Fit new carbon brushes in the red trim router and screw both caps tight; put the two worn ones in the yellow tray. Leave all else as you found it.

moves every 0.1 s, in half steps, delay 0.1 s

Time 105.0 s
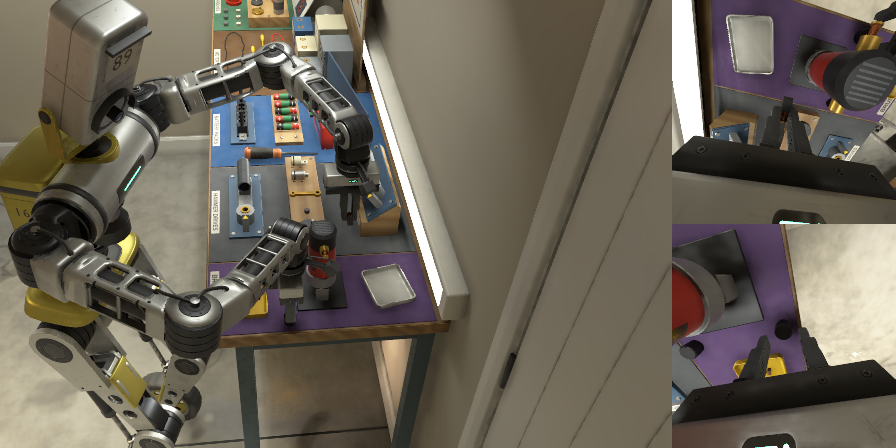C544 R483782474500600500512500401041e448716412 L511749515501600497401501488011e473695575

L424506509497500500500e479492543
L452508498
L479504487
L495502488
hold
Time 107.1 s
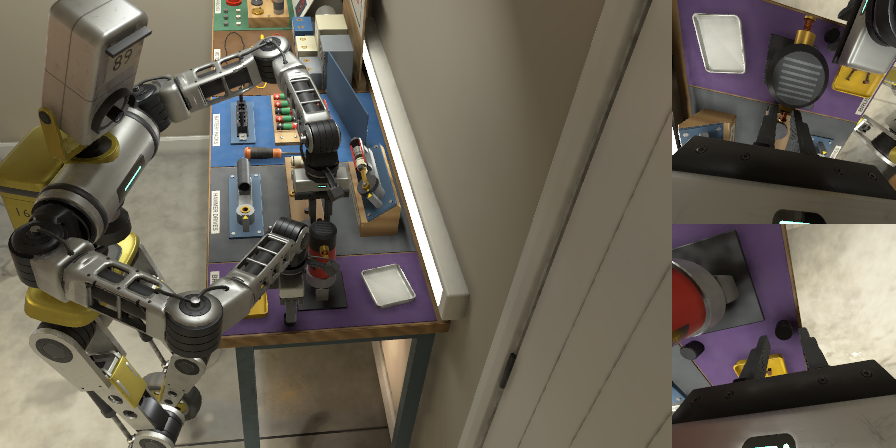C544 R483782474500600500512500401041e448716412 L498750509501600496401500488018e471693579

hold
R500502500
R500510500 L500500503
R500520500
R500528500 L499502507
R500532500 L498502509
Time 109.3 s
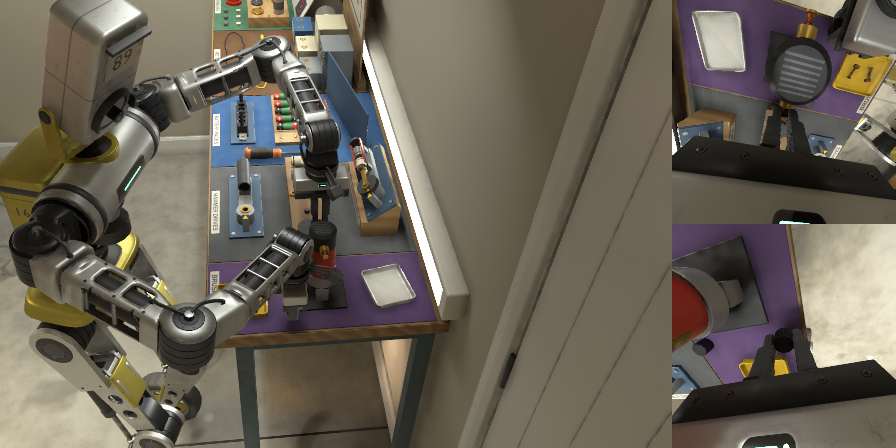C544 R485781475498599515511515402025e446718408 L498751510501600496401500488010e471693579

R516476506537502506500
R516474506537502506500 L501500498499500502512
R515474505537502506500
R515474505537502506500 L501500498500500500500
R515472505537502506500
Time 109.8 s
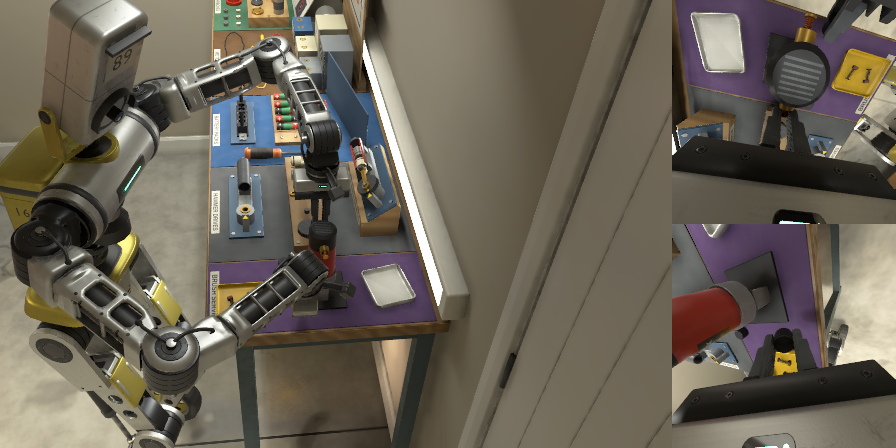C544 R489774476494587548507549413025e440724401 L498751509500600496401500488010e471693579

R516472506537502506500
R516472503539502507500
R516470503539502507500 L500498503
R516470503536502507500 L497488521
R516470503536502507500 L492478540500500500507
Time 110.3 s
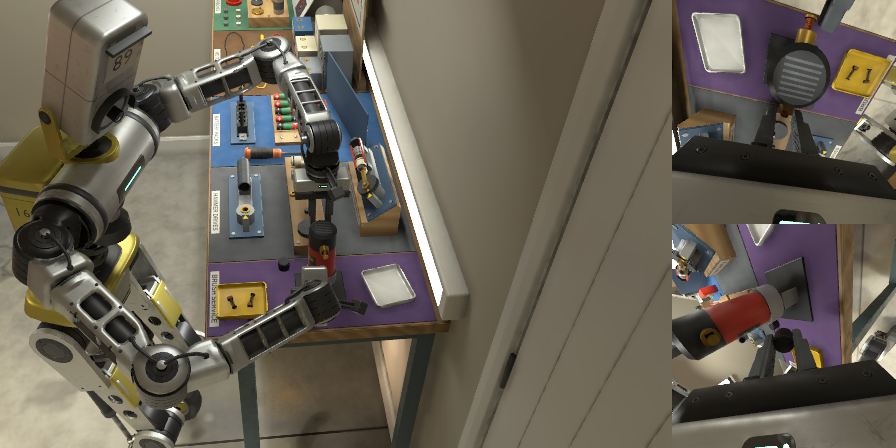C544 R493766477491565576502576435025e436731399 L498750510500600496401500488022e471693579

R515470505537500506500 L480488541500494500500
R514468502537500506500 L470508535502486501506
R516468500538502508500 L455524540502478501500
R516470500538502508500 L443528548502472501500
R514468502537500506500 L449524544502474501500e472506545
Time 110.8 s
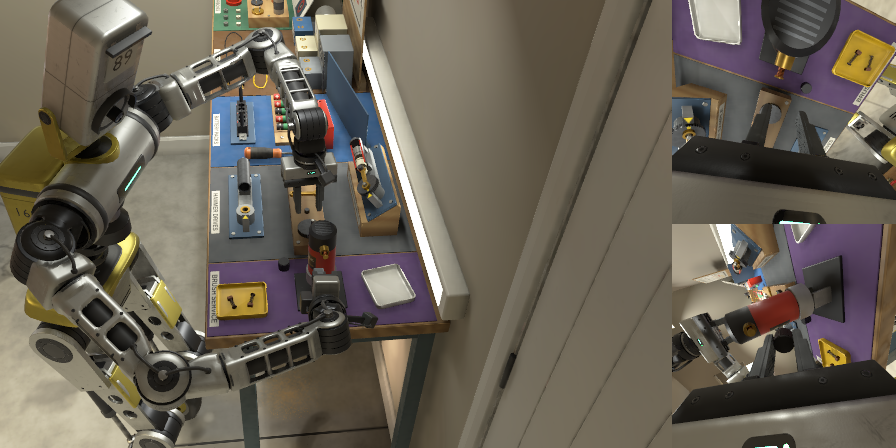C544 R497758477489534593496594466025e435738401 L490751521501600496403500476035e466693590

R516468500537500506500 L463518531502476501500e479500527
R516470500536500507500 L481510516502454501500
R512474505530500508500 L495504506500428503500
R507482511520500504500 L500500500500414503500
R504492514510500501500 L500500500500410503500
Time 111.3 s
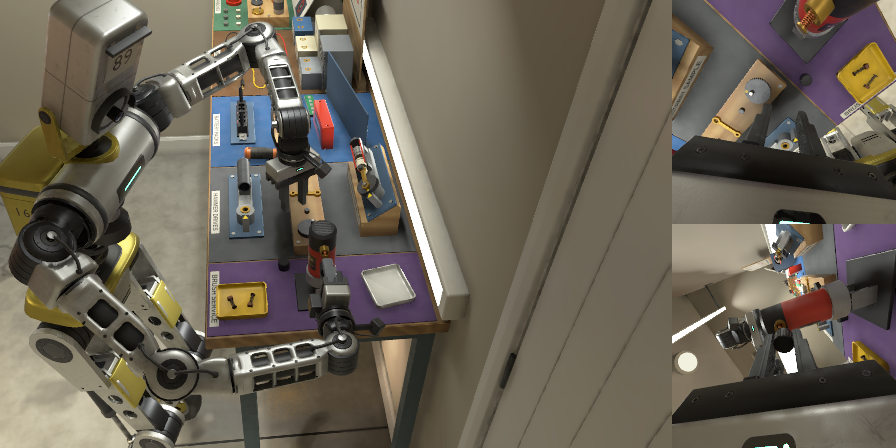C544 R501750478488503599491600496025e437744408 L483754527501600497424499435035e461694597

R501498511 L500500500500412503500e500488494
L500502497500416503503
L495516490502440501500
L493534481500468500506
L488558468500474500500
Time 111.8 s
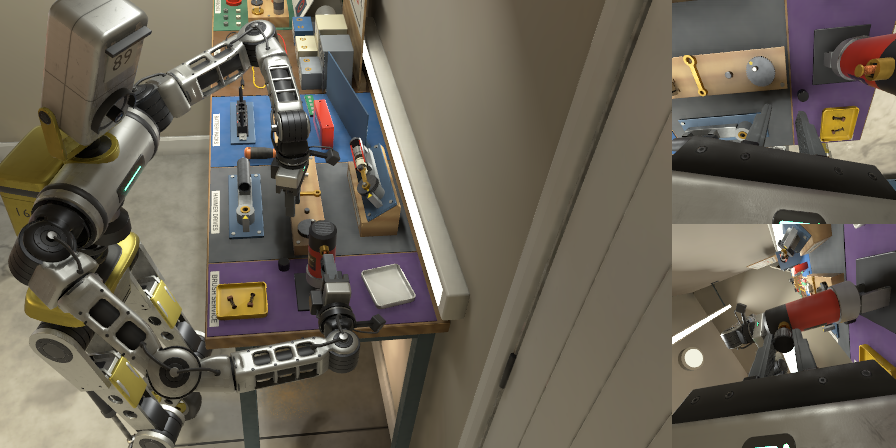C544 R501749480488500599491600499025e438745410 L483757526500600498482498402035e462692596

L485576459502470501507
L485584456503468500500
L485582459503470500500e534524445
L488566471502480501500
L495548485500488500500
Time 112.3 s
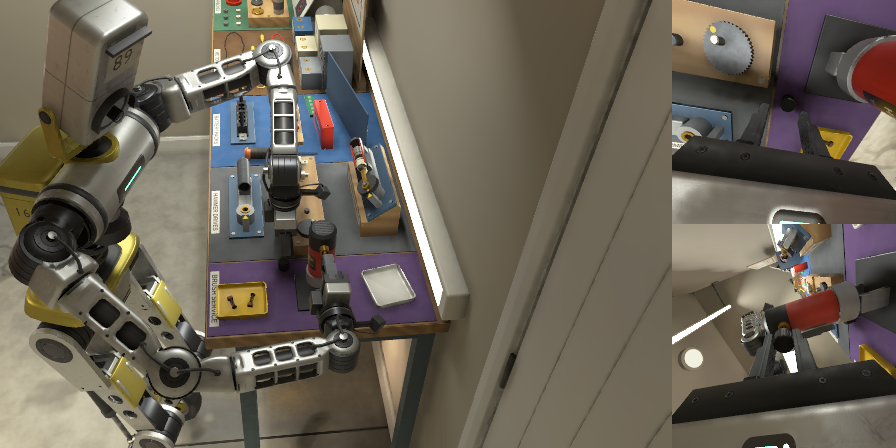C544 R501750480488500599491600499025e438745410 L479777515500600501508501400042e470698584

L500524494
L498508499
hold
hold
L502508501
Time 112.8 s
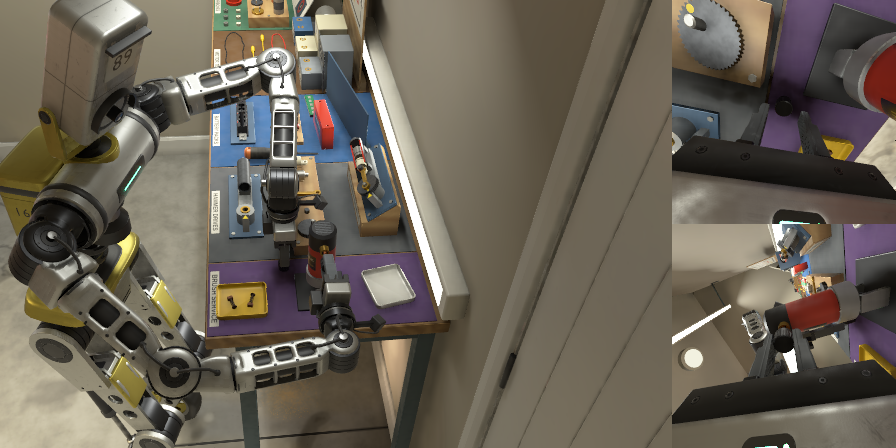C544 R501749480488500599491600499025e438745410 L478782514500600500512500401042e472701581

L502520501
L499528502
L500530500
L500526500
L500518500
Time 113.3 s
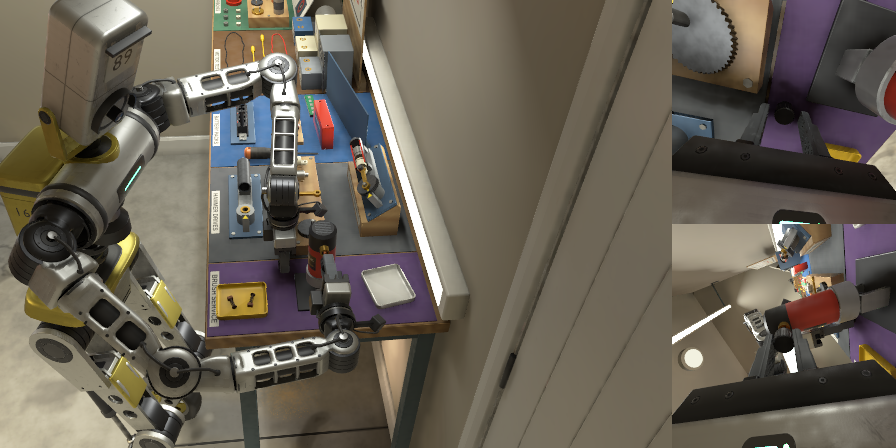C544 R501749480488500599491600499025e438745410 L478788514500600500512500401042e473704580

hold
L500502500
L500500500500500500460
L500500500500500500460
L500500500500500500470
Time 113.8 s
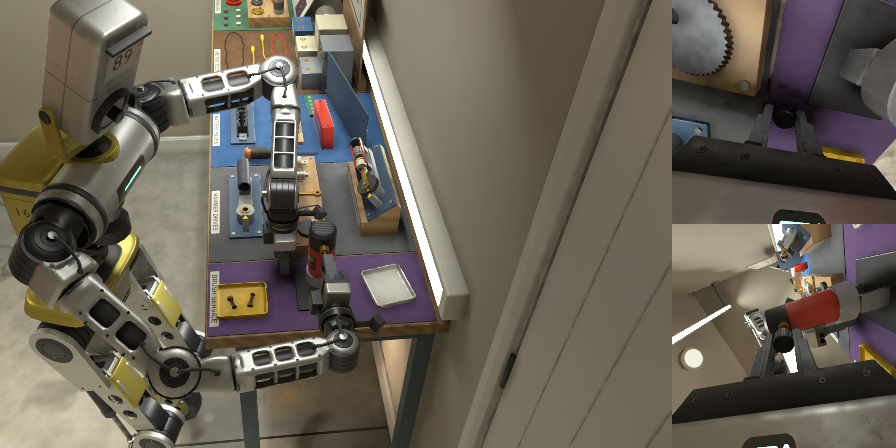C544 R501749480488500599491600499025e438745410 L478789514500600500512500401025e473706580

hold
L500498500
L502484501497500500500
L502470501493500499500
L506464502483498498500
L510464503473496498500
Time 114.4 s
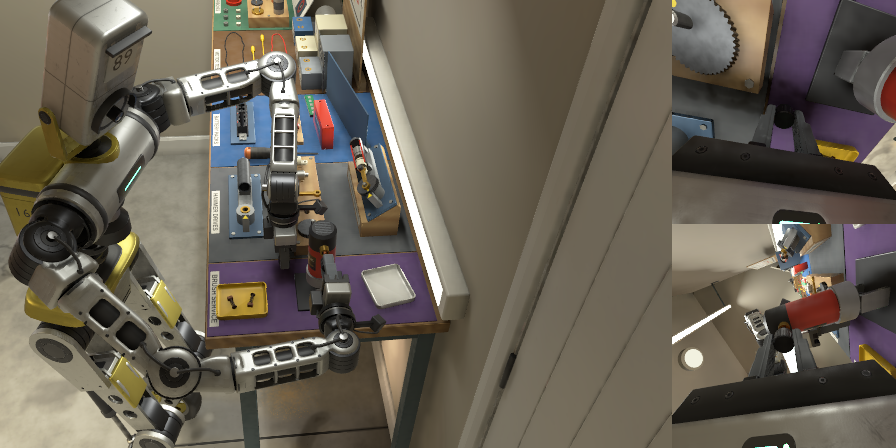C544 R501749480488500599491600499025e438745410 L478785514500600496512496401025e472704582

R500500500 L512468505466496497500
L512472505464496496500
L513476506463494497500
L513476506463494497500e451512560
L513474506461496496500
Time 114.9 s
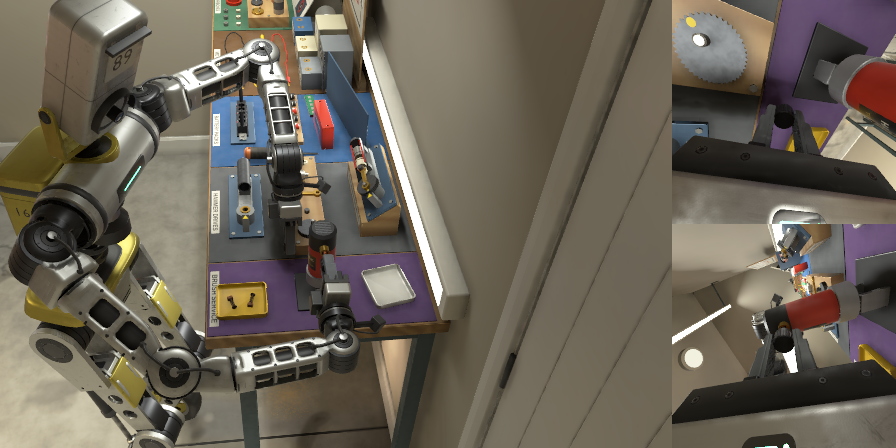C544 R501749480488500599491600499025e438745410 L482777516504594465516465408025e461706600

L513472506461496496500
L513474506462496499500
L513472506462496499500
L513472506462496499500
L515470505462498499500
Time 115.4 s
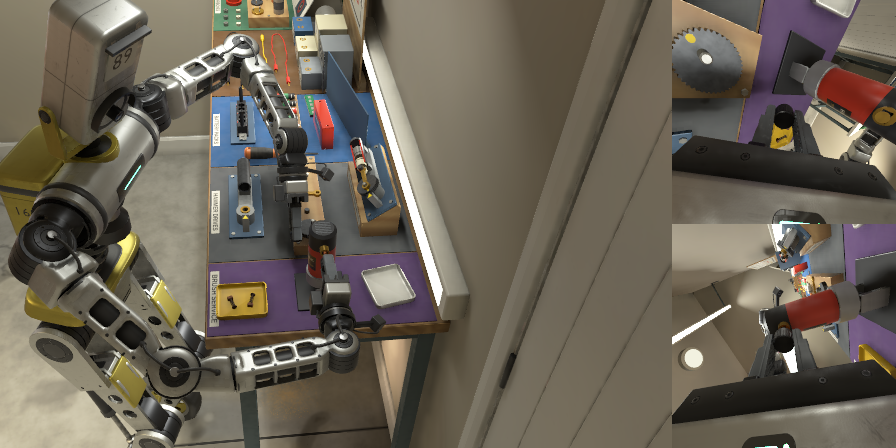C544 R501750480488500599491600499025e438745410 L485770517508575434518434427025e448711613

L517470502462498499500
L518470497462498499500
L518468494462498499500
L518468494462498499500
L518468494462498499500
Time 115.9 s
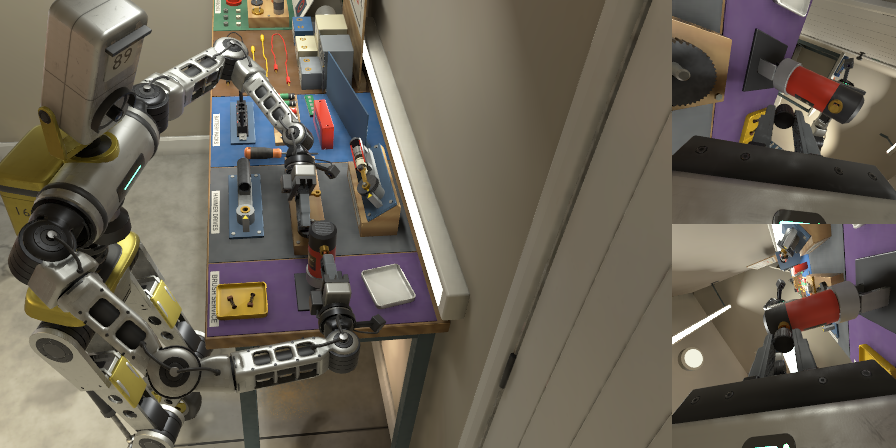C544 R501750480488500599491600499025e438745410 L490761517510547412519413455025e440716618

L518468494462498499500
L518466494462498499500
L520466496460498500500
L518468494463500500500
L516472490469500500500
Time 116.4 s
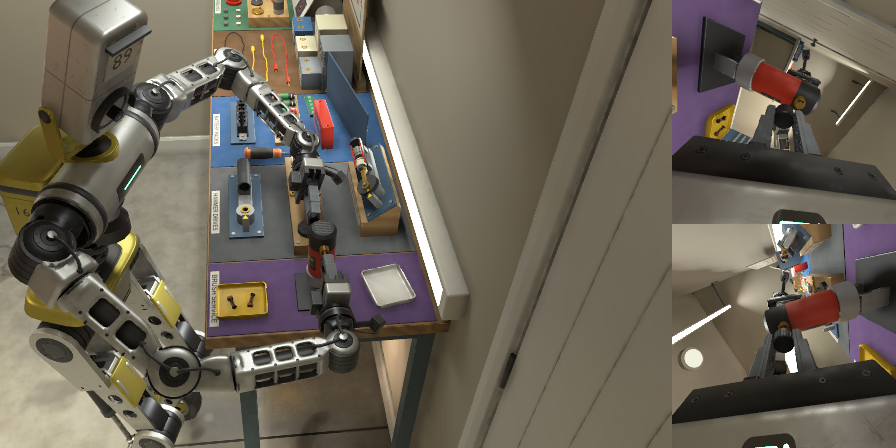C544 R501749480488500599491600499025e438745410 L495753516511514402520403489025e439722618

L512482486479500500500
L507490485489500501500
L503496490
hold
hold
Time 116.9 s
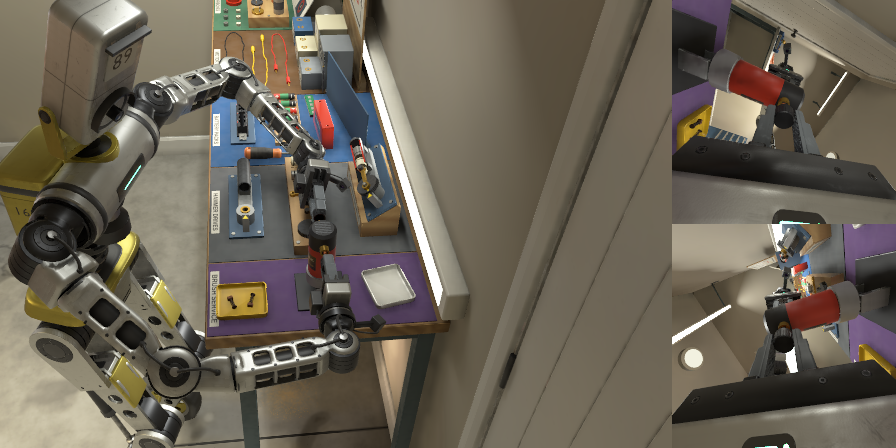C544 R501750480488500599491600499025e438745410 L497749513511500401520402502025e442727615

hold
R499500504 L501500496
R498500511 L502500489
R496502520 L503502481
R496502523 L501500477
R497500521 L503500479
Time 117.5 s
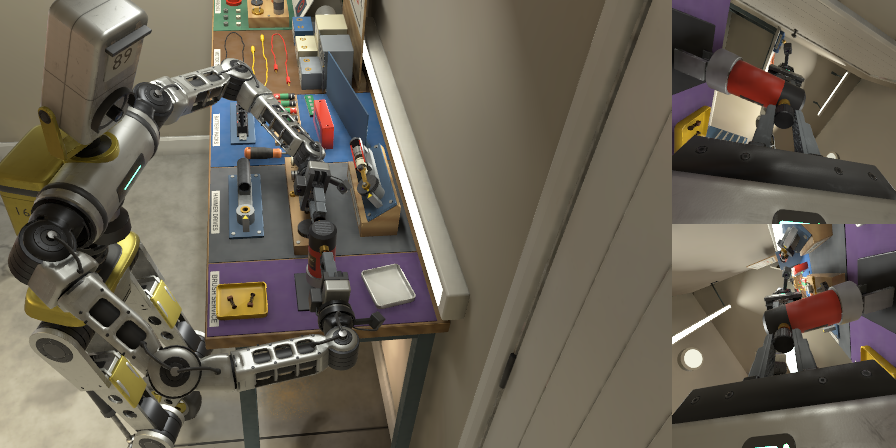C544 R501750482488500599491600499025e438746410 L498749511511500401520402502025e443728614

R497500516 L502500483
R499500510 L502500491
R500502506 L500500494
hold
R500502503499500507500 L501502496499500492500
